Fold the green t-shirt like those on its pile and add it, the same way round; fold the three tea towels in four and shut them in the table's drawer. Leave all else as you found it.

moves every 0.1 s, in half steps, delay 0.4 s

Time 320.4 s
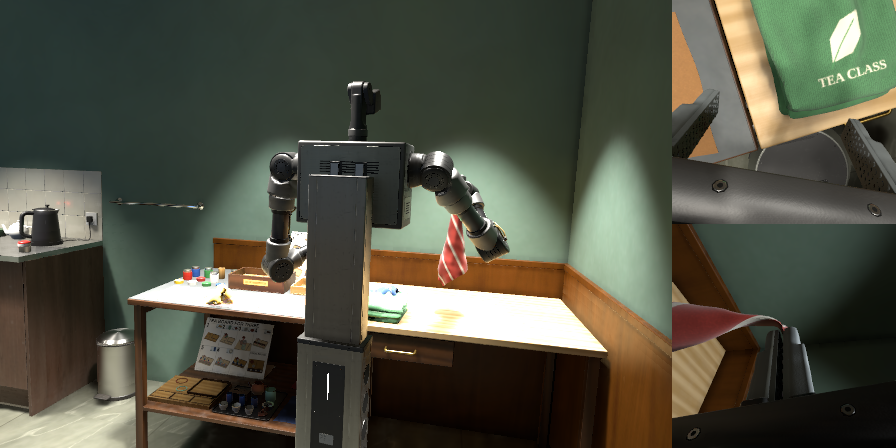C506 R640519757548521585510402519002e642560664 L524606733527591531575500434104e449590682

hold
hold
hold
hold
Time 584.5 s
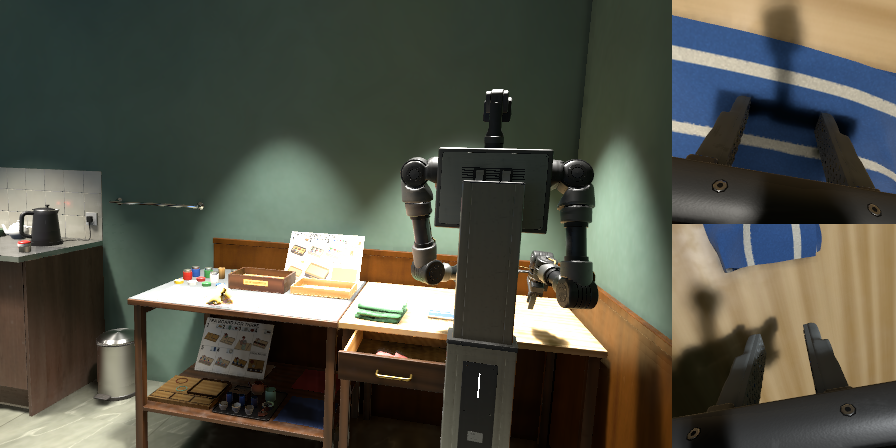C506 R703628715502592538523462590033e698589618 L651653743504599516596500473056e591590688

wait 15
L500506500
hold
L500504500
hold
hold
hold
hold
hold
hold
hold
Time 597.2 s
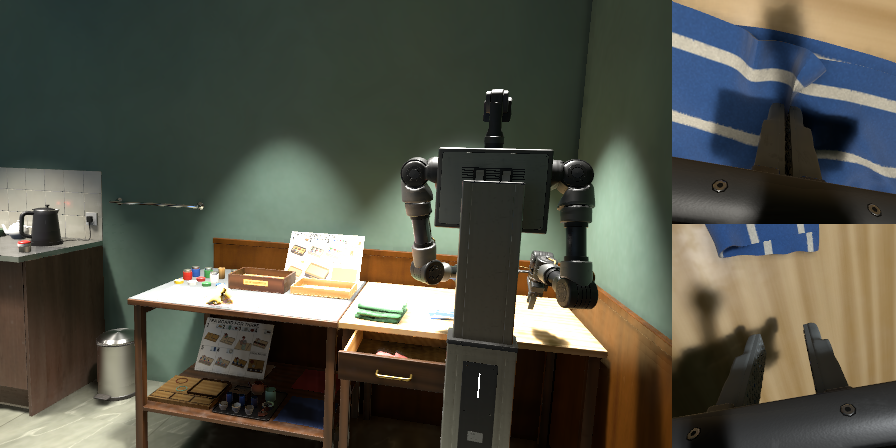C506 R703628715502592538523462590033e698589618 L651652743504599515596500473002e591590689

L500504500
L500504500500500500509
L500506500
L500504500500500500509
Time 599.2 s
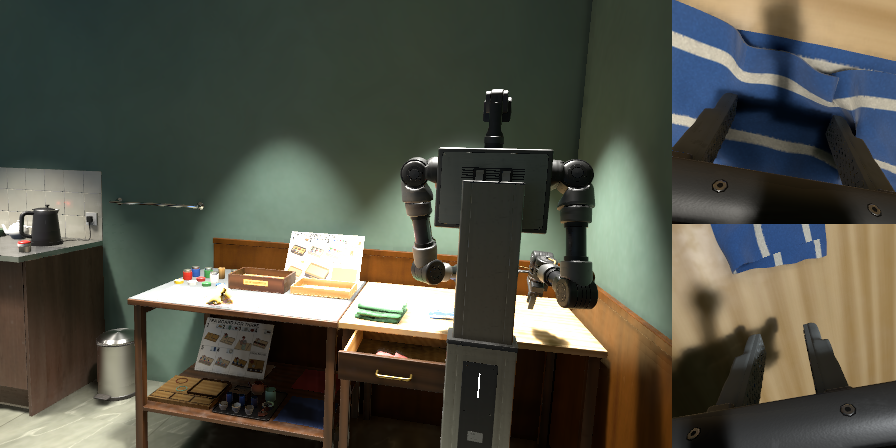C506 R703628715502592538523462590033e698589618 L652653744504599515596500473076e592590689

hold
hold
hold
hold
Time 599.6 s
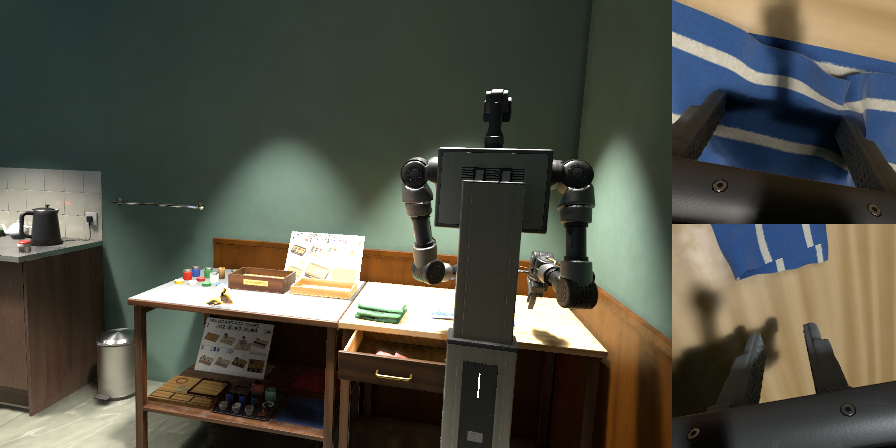C506 R703628715502592538523462590033e698589618 L652653744504599515596500473094e592590689

hold
L500506500
hold
L500508500
hold
L500506500500500500494
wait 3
L498508501500500500494
hold
hold
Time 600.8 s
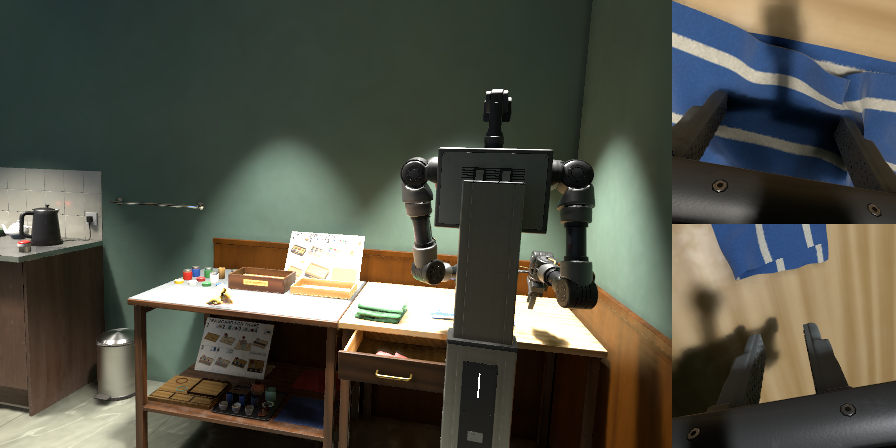C506 R703628715502592538523462590033e698590618 L652653744504599515596500473091e592590689

hold
L498508499501500502493
hold
hold
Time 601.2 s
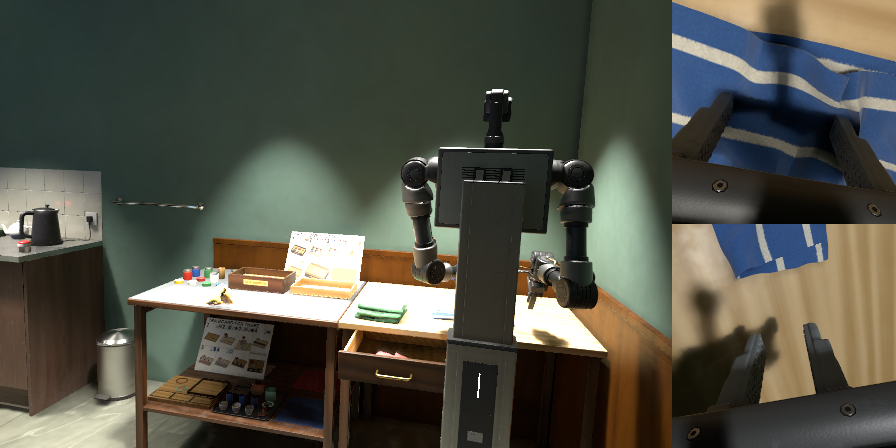C506 R703628715502592538523462590033e698589618 L652653744504599515596500473082e592590689

hold
L498508499500500500493
hold
hold
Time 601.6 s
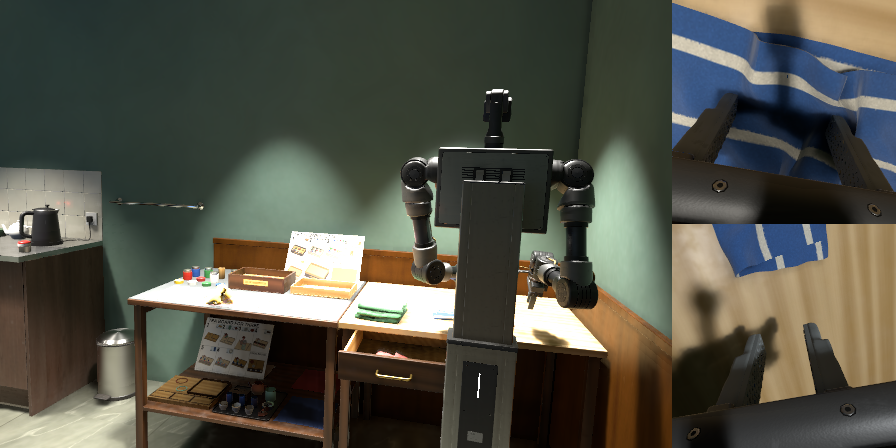C506 R703628715502592538523462590033e698589618 L652653744504599515596500473075e592590689

hold
L498508501499500502494
hold
hold
hold
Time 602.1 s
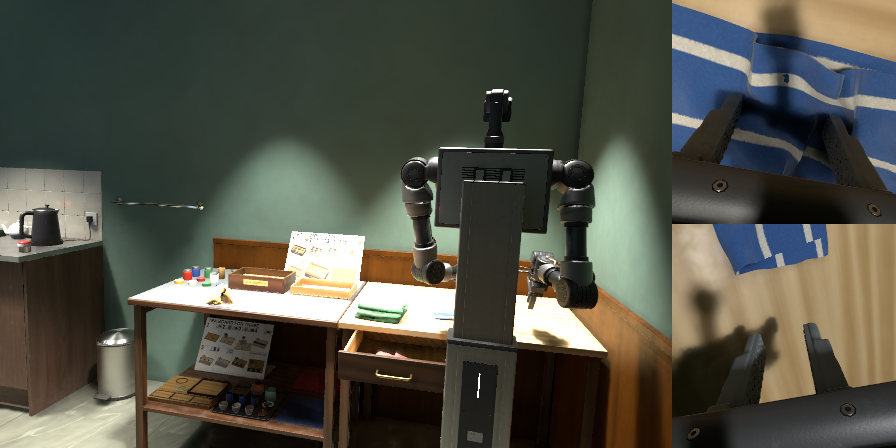C506 R703628715502592538523462590033e698589618 L652653744504599516596500473069e592590688

L496508501500498500493
hold
hold
hold
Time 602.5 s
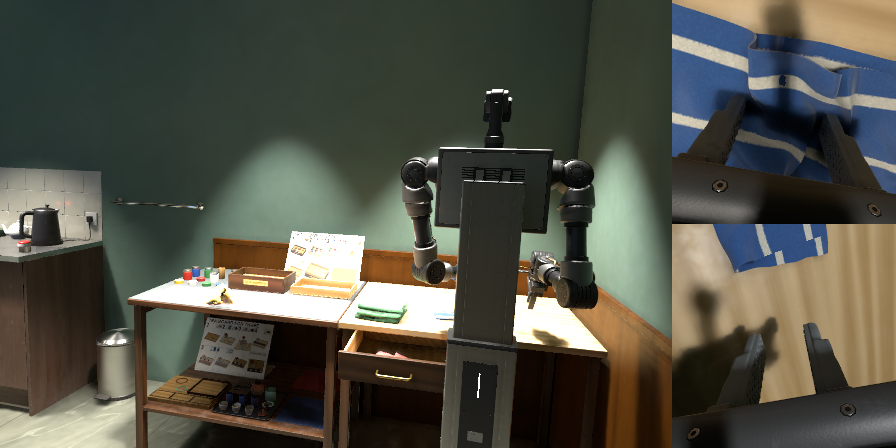C506 R703628715502592538523462590033e698589618 L652653744504599515596500473063e592590689

L498508499501500502494
hold
hold
hold
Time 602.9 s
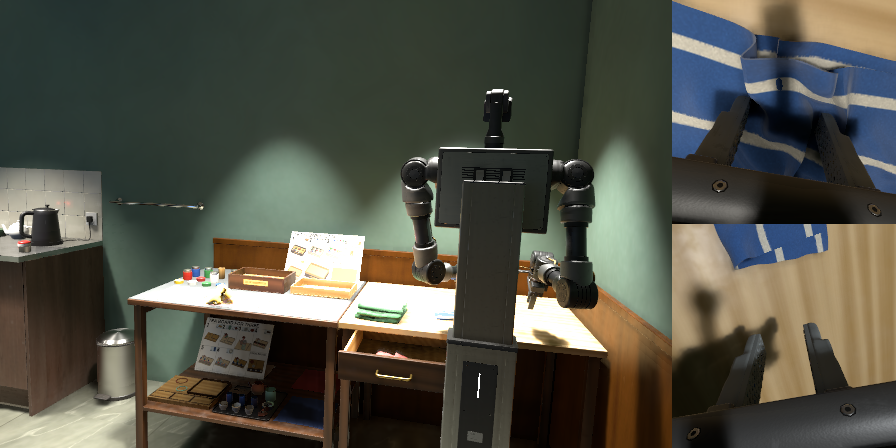C506 R703628715502592538523462590033e698589618 L652653744504599515597500474056e592590689

L498508499500500500493
hold
L496508501
hold
L496508501499500502493
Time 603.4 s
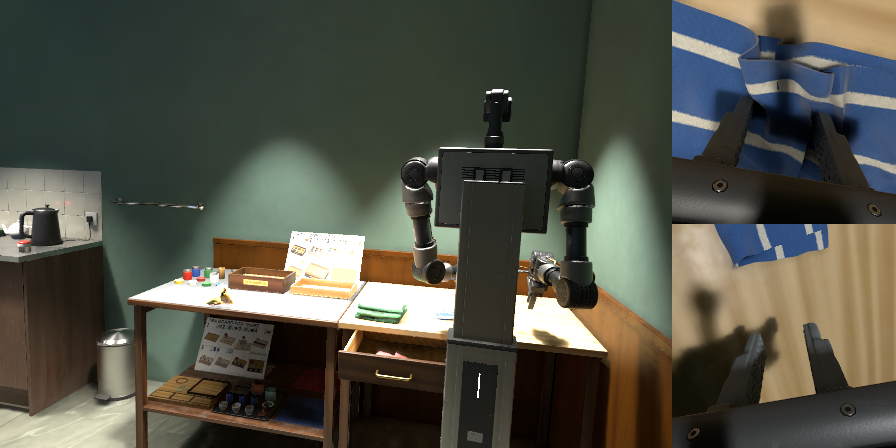C506 R703628715502592538523462590033e698589618 L652653744504599515597500474051e592590689

hold
L498508499500500500493
hold
L496508499
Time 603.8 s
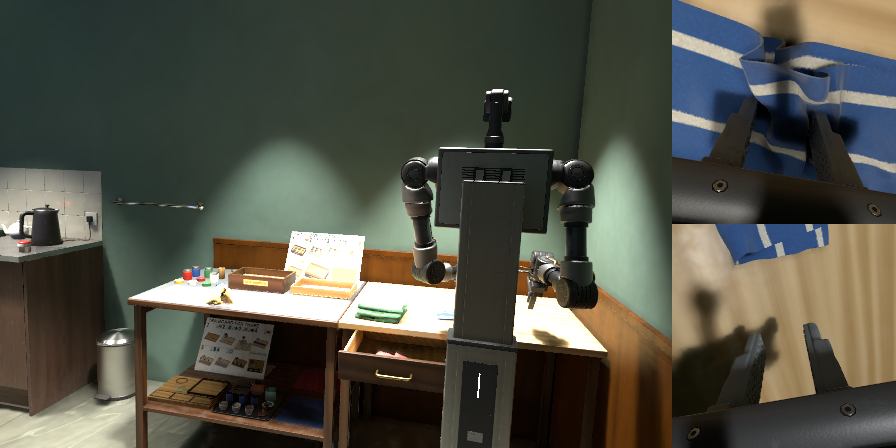C506 R703628715502592538523462590033e698589618 L652653744504599515596500474038e592590689

hold
L496508499499500502494
hold
L498508501500500500493
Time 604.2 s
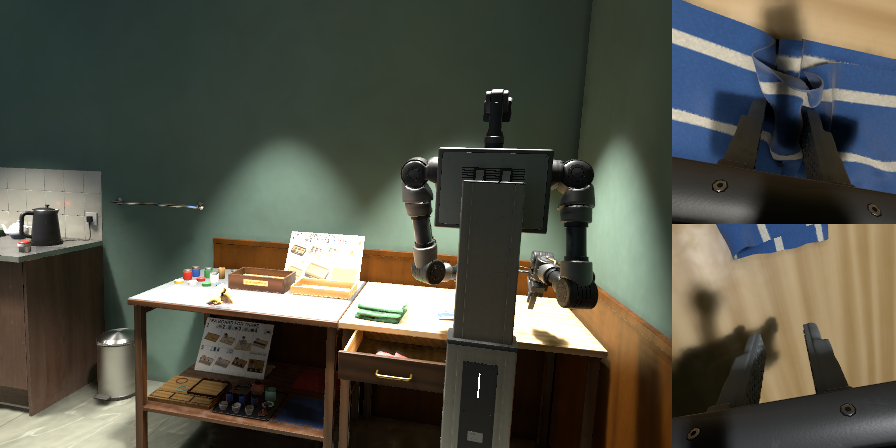C506 R703628715502592538523462590033e698589618 L652653744504599515596500474031e592590689

L498508501500500500500
L496508499500500500492
hold
L496508501499500502495
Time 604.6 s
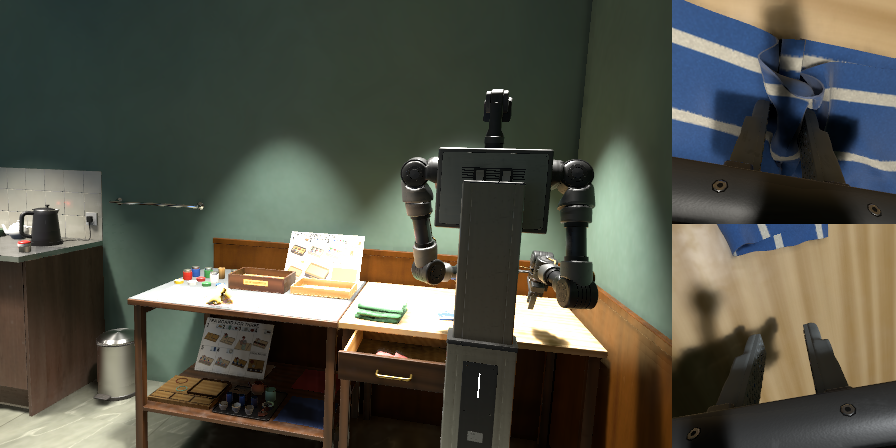C506 R703628715502592538523462590033e698589618 L652653744504599515596500474020e592590689

hold
L498508499500500500497
hold
hold
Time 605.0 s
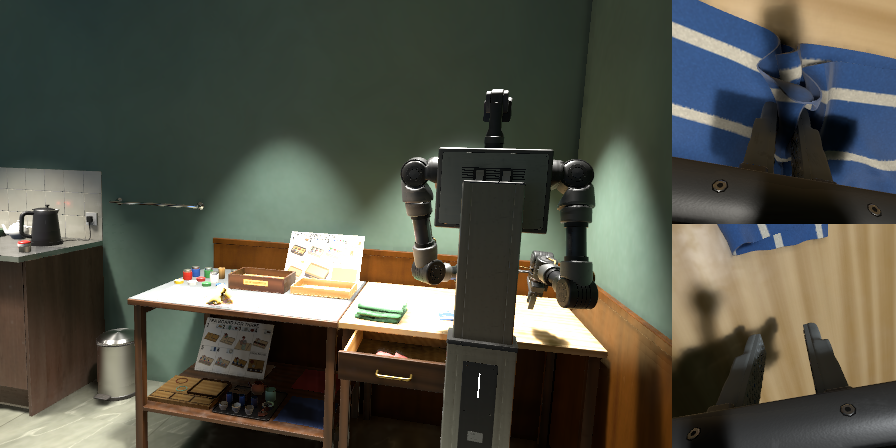C506 R703628715502592538523462590033e698589618 L652653744504599515596500474009e592590688

hold
L498508499499500502497
hold
hold
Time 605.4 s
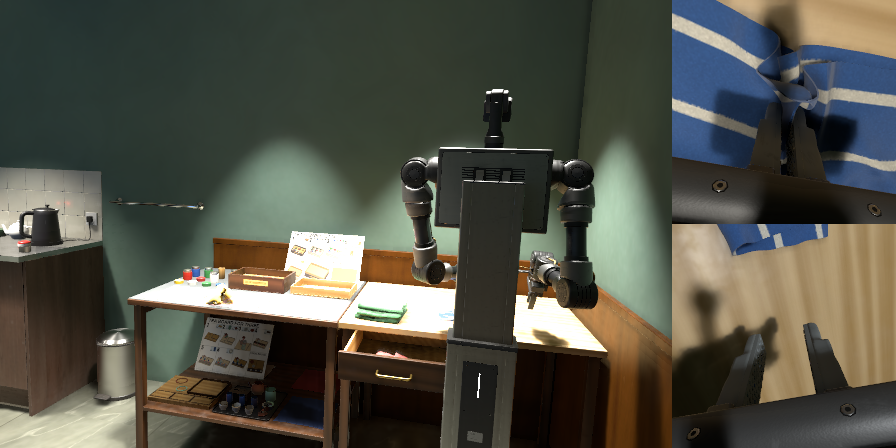C506 R703628715502592538523462590033e698589618 L652653744504599515596500474007e592590689

hold
L496506499500500500506
L496504499500500500517
L496502501
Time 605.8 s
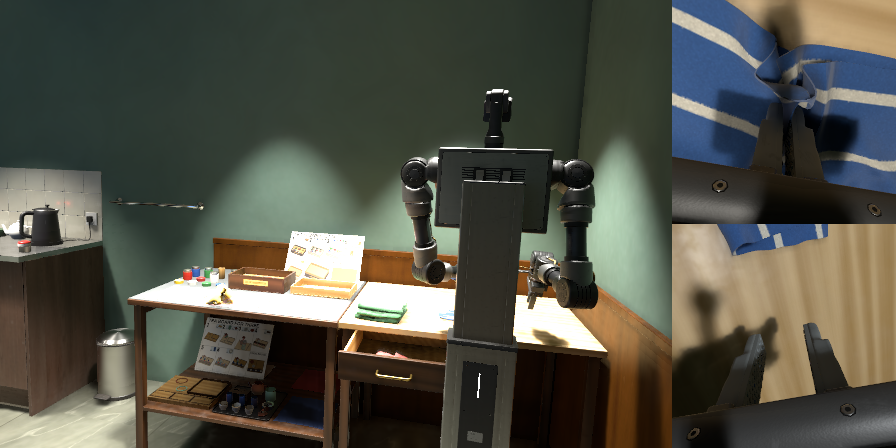C506 R703628715502592538523462590033e698589618 L652653744504599515596500474005e592590689

L498500501498500501519
L500498500
L500492500500502500504
L500478500502504499500
R500500500500500500503 L498464499502506499504
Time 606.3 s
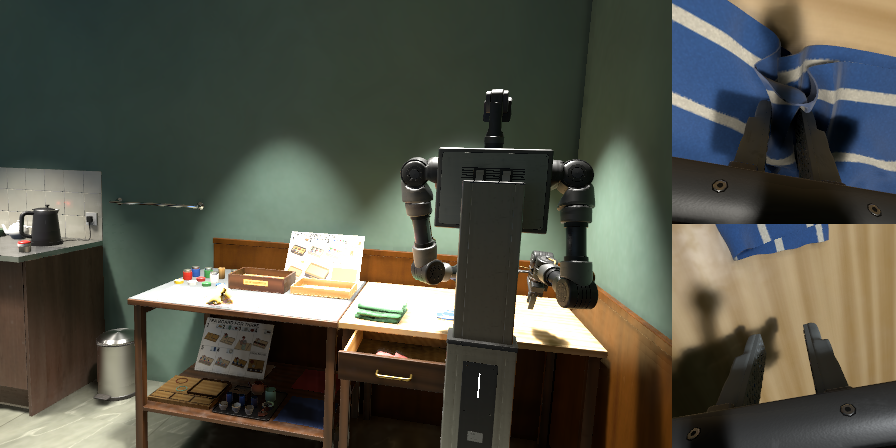C506 R703628715502592538523462590033e698590618 L652653744504599515596500474028e592590689

L498458499502508499500
R498500501500500500504 L498456499502508499505
L498456499500508500500
L497458497500510500500
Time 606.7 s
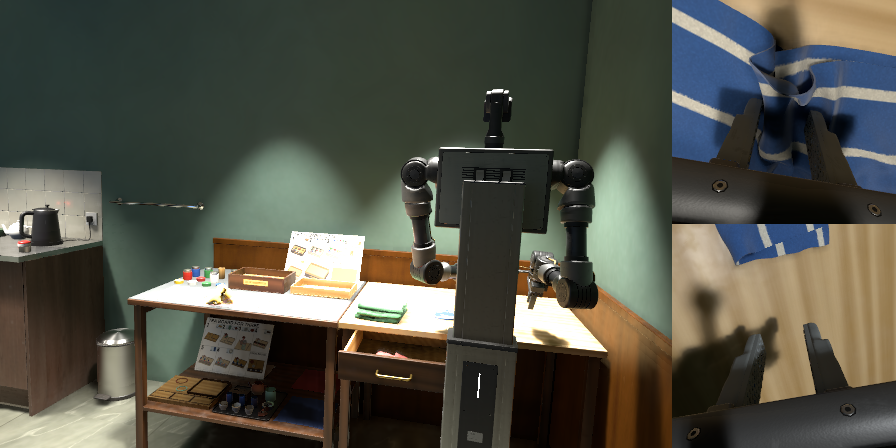C506 R703628715502592538523462590033e698590618 L652650743504599515596500472042e591590690

R494504502496500501500 L488472495501520502500
R486508504494500502500 L478488493501530504500
R483508505492500500500 L471498493499536504500
R483508505492500500503 L471498493499538504500
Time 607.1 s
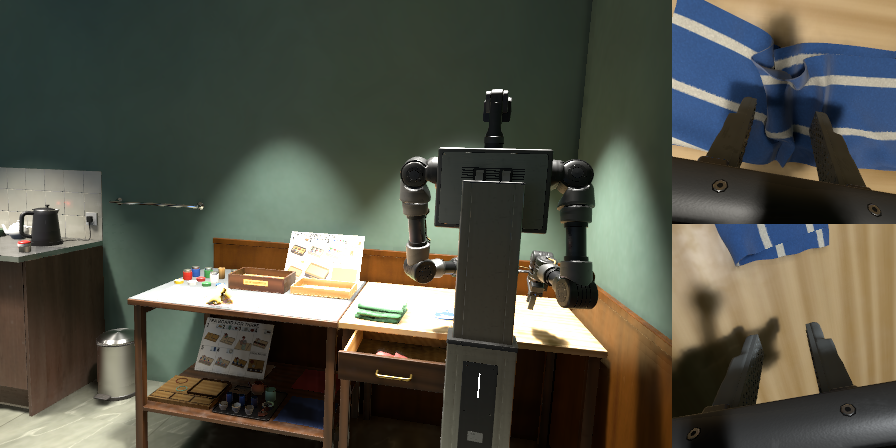C506 R703628715502592538523462590037e698590618 L651640743505599516594500466046e585590696

R484508502492500502500 L473498493499536504500
R482508503492500502500 L473498493501536504500
R480508503492500502500 L471498493502538506500
R483508505492500500500 L471498493502538506500
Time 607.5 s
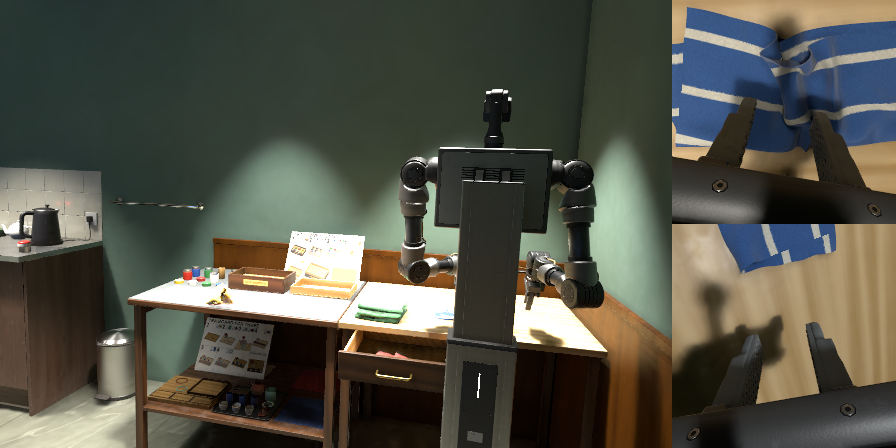C506 R700630716502594534523466591037e703590620 L646638742507599515585503447046e580590696

R483510505492500502500 L473496493500536506500
R485508504492500502500 L471498493499536504500
R483508505492500502500 L472498495499536504500
R480508503492500500500 L471498493500536506500
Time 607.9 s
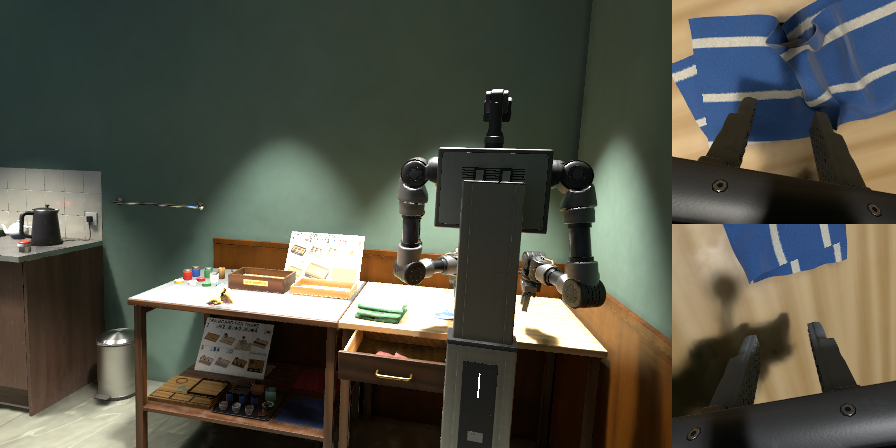C506 R697632717501596529524472593040e707591624 L641637740507599514567506426046e574591692

R480508503492500500500 L471496493502536506500
R483510505492500502500 L473498493501536504500
R483512505492500502500 L478506493499534504500
R480516503492500502500 L480514495497530505500
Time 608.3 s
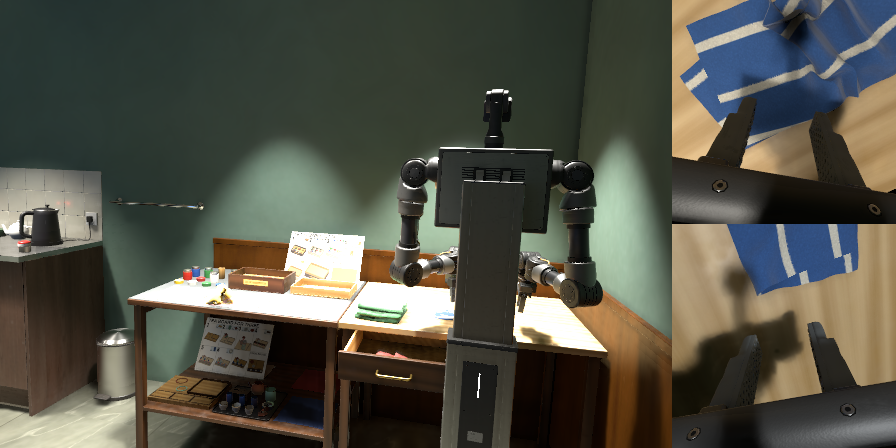C506 R693633717500597523524477594040e707591629 L635636739507599512545507411046e571592688

R480518501492500500500 L482518496497528505500
R480518501490500501500 L485520498497528505500
R480518503490500503500 L483520498497528505500
R478518504492500502500 L482520496497528503500
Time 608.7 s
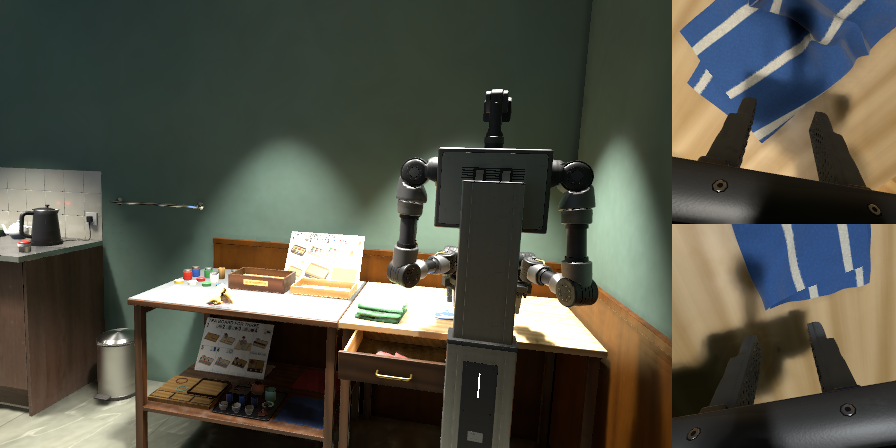C506 R690636718499598518524483595040e706592633 L630637738506599510521508403046e568592683

R480518501492500500500 L480518495497528503500
R480518501492500500500 L481518497497528505500
R482518501492502502500 L482518496497528505500
R482516503492500502500 L485516498499526504500
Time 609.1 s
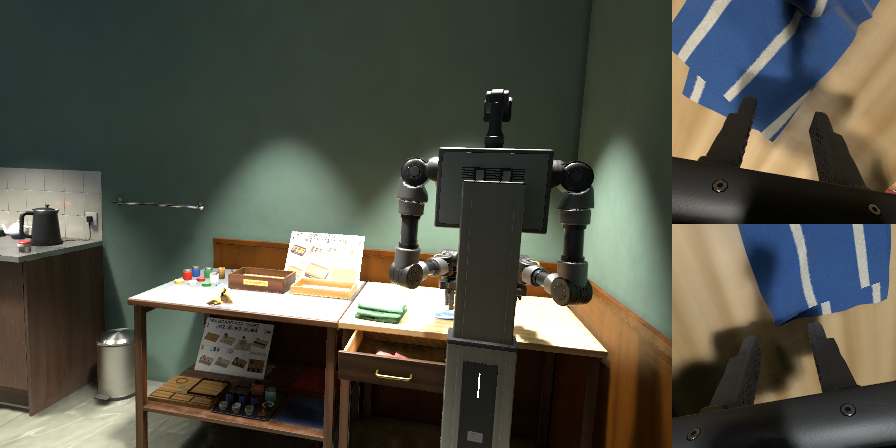C506 R685640719498599511525489596040e703592637 L626641737505600506501506400046e569592679

R488510501494500502500 L491510498499518502500
hold
hold
L500500500
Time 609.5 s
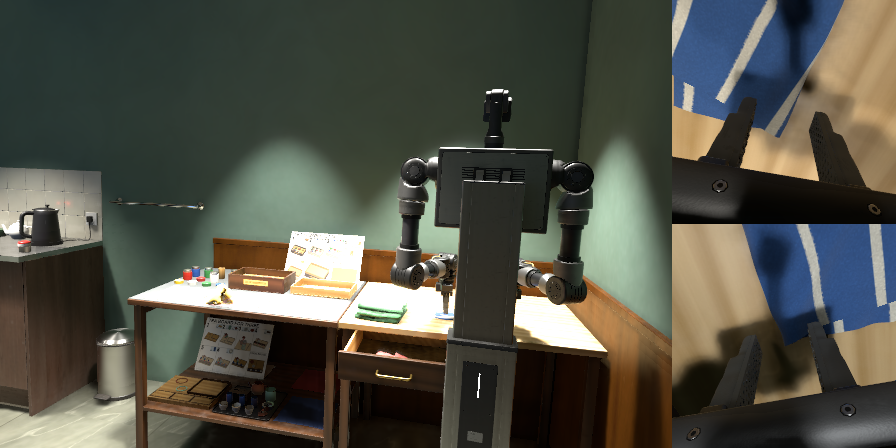C506 R682643719498600506525494597040e700592640 L623644736503600503483504402046e570592676

R500500500
R501504502 L496502501
R505510503498498499500 L493506504498502501500
R507516502496496499500 L491510506497504503500
